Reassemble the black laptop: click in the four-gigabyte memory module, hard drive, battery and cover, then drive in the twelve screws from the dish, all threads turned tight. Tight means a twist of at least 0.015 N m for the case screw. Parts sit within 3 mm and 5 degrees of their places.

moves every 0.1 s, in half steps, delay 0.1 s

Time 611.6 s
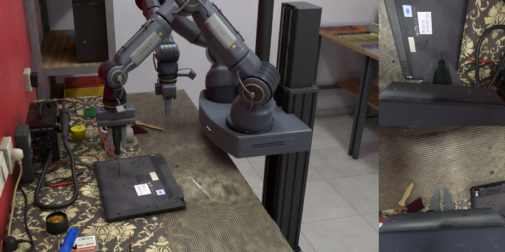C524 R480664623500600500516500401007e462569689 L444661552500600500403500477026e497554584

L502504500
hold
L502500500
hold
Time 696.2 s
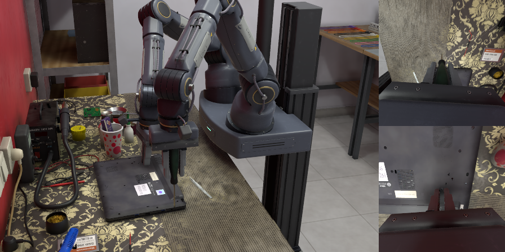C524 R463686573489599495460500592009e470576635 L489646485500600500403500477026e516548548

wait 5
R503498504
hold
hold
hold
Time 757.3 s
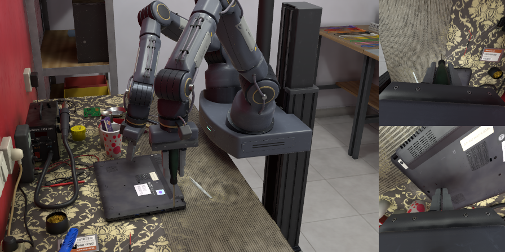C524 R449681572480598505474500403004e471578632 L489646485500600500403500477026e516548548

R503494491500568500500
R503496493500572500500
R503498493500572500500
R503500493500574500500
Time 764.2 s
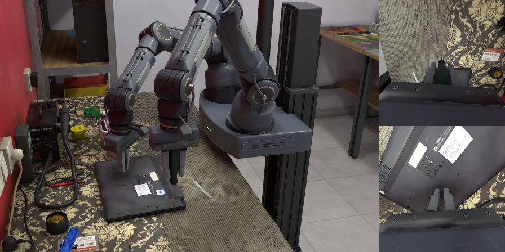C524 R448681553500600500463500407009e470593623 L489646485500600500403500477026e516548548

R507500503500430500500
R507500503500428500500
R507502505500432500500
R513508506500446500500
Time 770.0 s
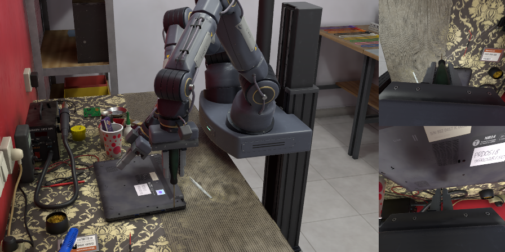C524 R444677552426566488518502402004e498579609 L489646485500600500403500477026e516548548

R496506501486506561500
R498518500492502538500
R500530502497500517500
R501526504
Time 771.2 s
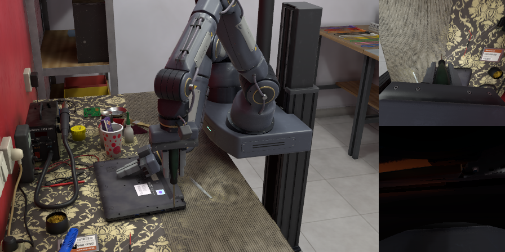C524 R443684551410540486516500401005e510593598 L489646485500600500403500477026e516548548

hold
hold
hold
hold
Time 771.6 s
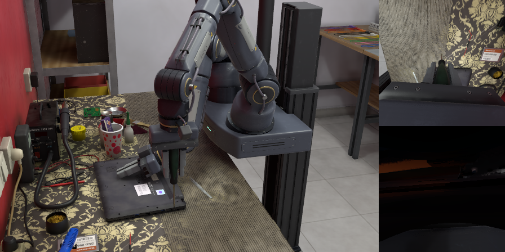C524 R443684551410540486516501401007e510593598 L489646485500600500403500477026e516548548

hold
hold
R500480502
R501464504499502496500
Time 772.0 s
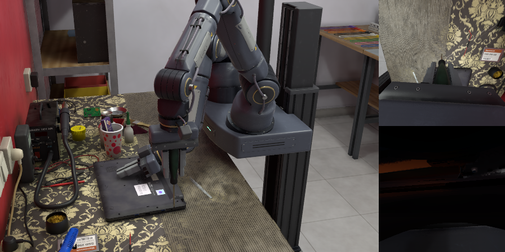C524 R443683551410540486516501401007e511592598 L489646485500600500403500477026e516548548

R503456504501502484500
R505458503505500469500
R509478505508500450500
R513500506510500436500
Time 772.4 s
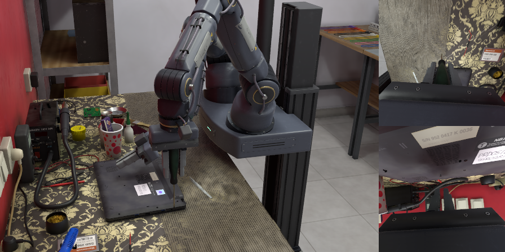C524 R444675552421560488515500401007e502579607 L489646485500600500403500477026e516548548

R515508504511500429500
R517506503512500425500
R519504503512500427500
R521502505510500427500
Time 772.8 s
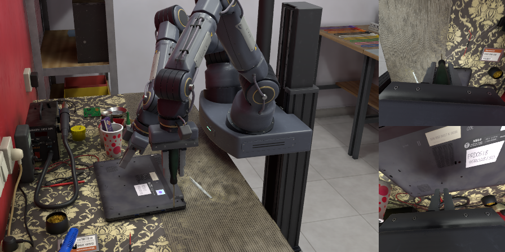C524 R447677552463593495515501401007e480580620 L489646485500600500403500477026e516548548

R521502505508498436500
R515500506506498448500
R511500504505500471500
hold
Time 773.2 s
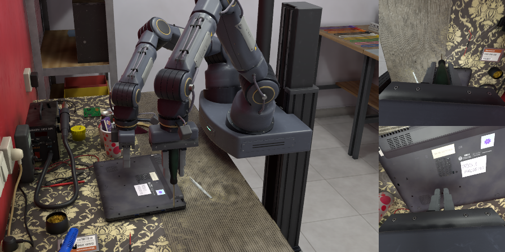C524 R450677553500600500515500401007e470591624 L489646485500600500403500477026e516548548

R502498502500500500500
hold
hold
hold
R502484502 L483502529
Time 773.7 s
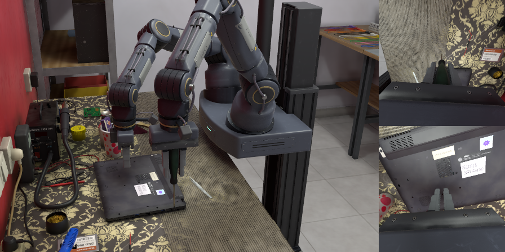C524 R450677553500600500515500401007e470591624 L489646485500600500403500477026e516548548

R503468504 L463508559
R507448517 L450510579
R513438532 L447510582
R526448557e489442557 L445512584
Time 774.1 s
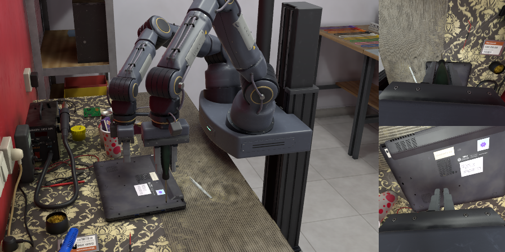C524 R451671554500600500515500401007e470587626 L482648495500600500403500477026e515547553

R536474581 L447512582
R538490593 L445512584
R540496597 L443510586
R540500597 L445512584
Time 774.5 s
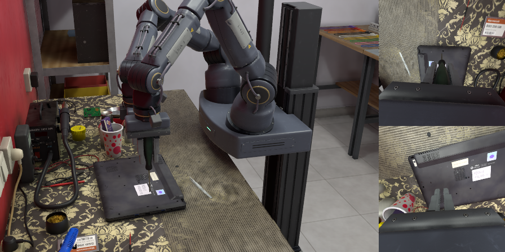C524 R457664569499600499515500401007e468573640 L470651513500600500403500477026e511546562

R540500595 L447512582
R540498593 L447510582e470514550
R542498594 L445510584
R540500595 L445512582
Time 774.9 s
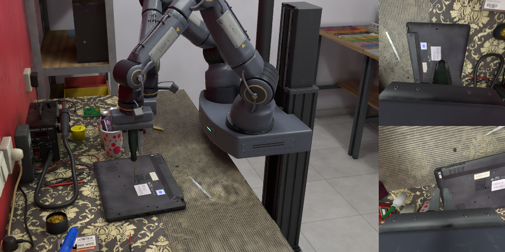C524 R466664589499600499515499401007e470563655 L458654531500600500403500477026e505548573

R540500597 L447512582
R540498593 L457510568
R542498592 L464508555
R535500579 L481502532
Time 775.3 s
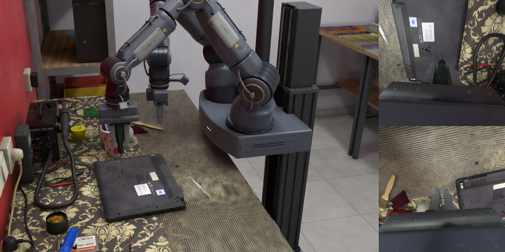C524 R476664612499600499515499401007e477552673 L445657549500600500403500477026e499553584

R526500561
R515498532
hold
L502500500
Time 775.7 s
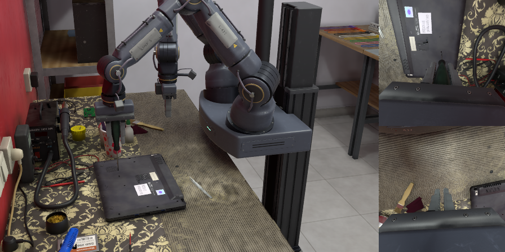C524 R480664623499600499515499401007e480550678 L444657552500600500403500477026e499553584

hold
R502500500
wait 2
R502500500 L502498498
hold
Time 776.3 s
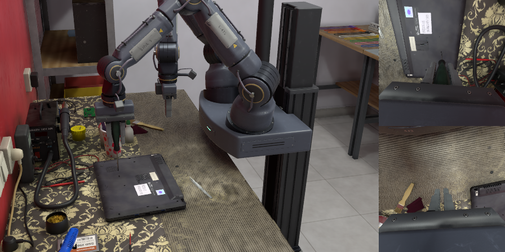C524 R480664623500600500515500401007e480550678 L444657551500600500403500477026e499553584

hold
hold
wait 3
L504506501
L505512503
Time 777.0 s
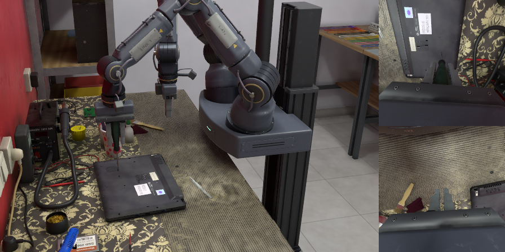C524 R480664623500600500515500401007e480550678 L444658551500600500403500477026e499553584

L505514503
L502510502
hold
L502502502
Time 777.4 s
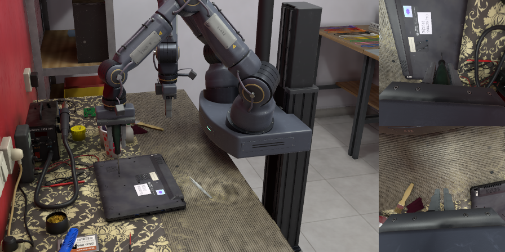C524 R480664623500600500515500401007e480550678 L444660551500600500403500477026e498554584

hold
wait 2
L500500500
L500502500
L502504502
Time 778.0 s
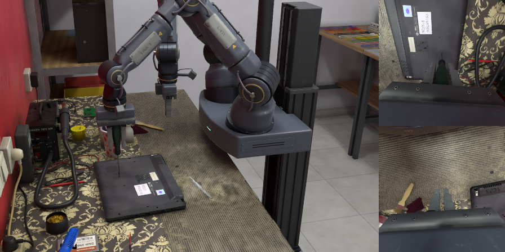C524 R480664623500600500515500401007e480550678 L444661552500600500403500477026e497554584

L502504502
hold
hold
L502488500
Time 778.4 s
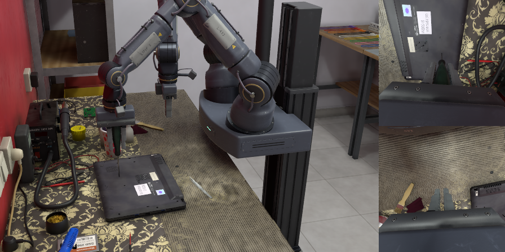C524 R480664623500600500515500401007e480550678 L444662552500600500403500477026e497555584

L505476495
L524480472
L547490443
L561496425
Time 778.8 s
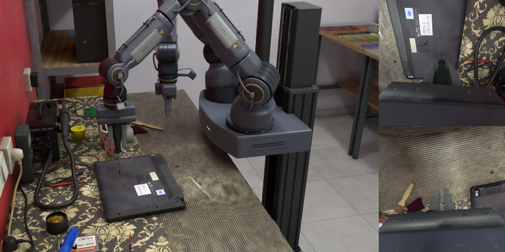C524 R480664623500600500515500401007e480550678 L446659549500600500403500477026e499553583

L567496418
L569498416
L567496416
L567496416
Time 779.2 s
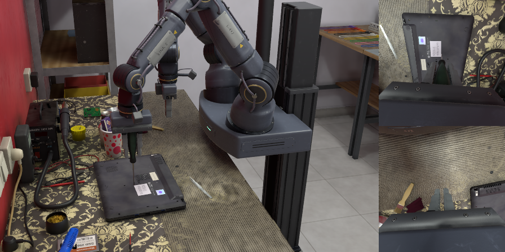C524 R480664623500600500515500401007e480550678 L460658532500600500403500477026e505549572

L568498420
L559498429e512500464
L546496446e508502472
L527496469
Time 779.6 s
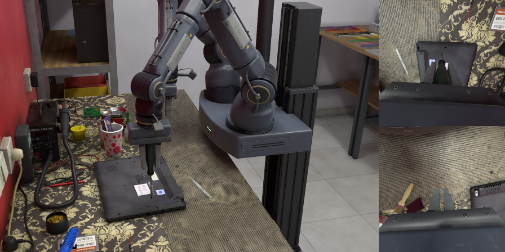C524 R480664622500600500515500401007e480550678 L475658513500600500403500477026e510547560

hold
hold
L500498502
hold
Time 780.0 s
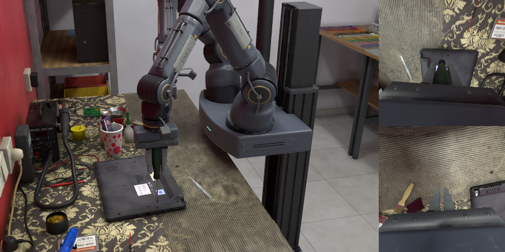C524 R480664623500600500515500401007e480550678 L476658510500600500403500477026e510547559

hold
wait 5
L500506500
L500514500
L500516500
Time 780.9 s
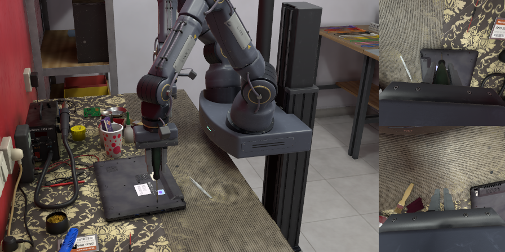C524 R480664623500600500515500401007e480550678 L476659510500600500403500477026e509548559

L502510502
L502506502
hold
hold
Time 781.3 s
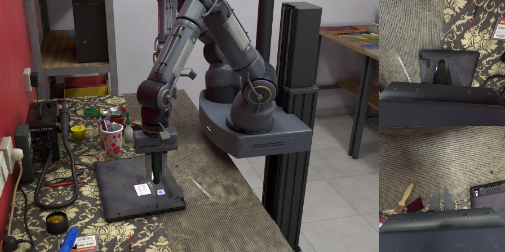C524 R480664623500600500515500401007e480550678 L476661510500600500403500477026e508549558

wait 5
L500500502
L501502504
L502502502
L502502502
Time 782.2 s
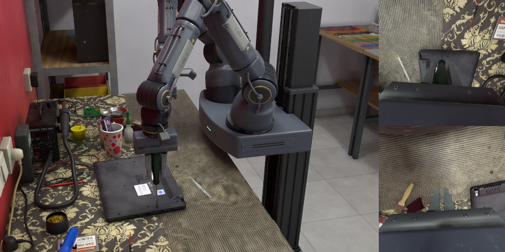C524 R480664623500600500515500401007e480550678 L476662510500600500403500477026e508549558

L502502502
L500502502
hold
hold
